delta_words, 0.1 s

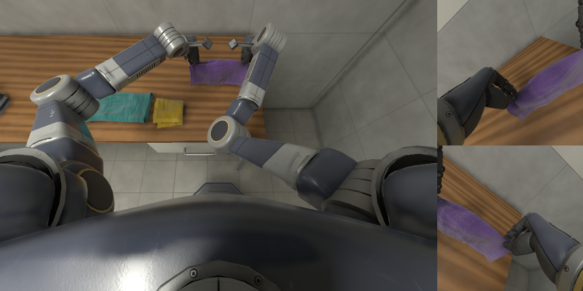R 109 484 580, -9 98 17, -7 -18 98, 1, tips 16 35 125, 22 51 126, 4 52 125, -12 47 121, -28 49 109. L -98 484 580, 9 98 17, -7 17 -98, 0, tips 16 -38 125, 22 -53 126, 4 -54 126, -13 -47 122, -28 -49 109. Base. Head 0 69. Camera 1446, 0 93 36, 100 0 0

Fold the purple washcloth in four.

R right 1 down 1 away 1 tipaway 0 close 1t503536483i497481491m500492496r500500500l500500500 L down 1 away 1 tipaway 0t503467484i497520490m500511494r500499500l500499500 B465498500 E500499
